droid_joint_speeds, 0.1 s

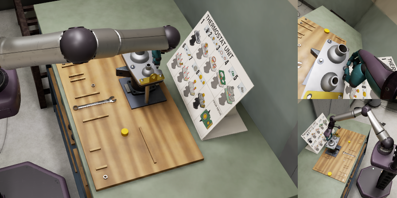R joints 33 68 52 66 -12 55 -79, 655 32 989, 0 0 -100, 22 97 0, 2, tips 17 34 106, 19 58 108, 7 45 63, -10 43 56, -22 41 51. Torso joints 782. Base. Camera 175 -1045 2104, 26 61 -75, 94 -35 5

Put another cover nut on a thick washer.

[0.00, 0.01, 0.00, -0.01, 0.00, 0.00, -0.01, 1.00, 0.000, 0.000, 0.000, 0.000, 0.000, 0.000, 0.000, 0.000, 0.000, 0.000, 0.000, 0.000, 0.000, 0.000, 0.000, 0.000, 0.000, 0.000, 0.00]
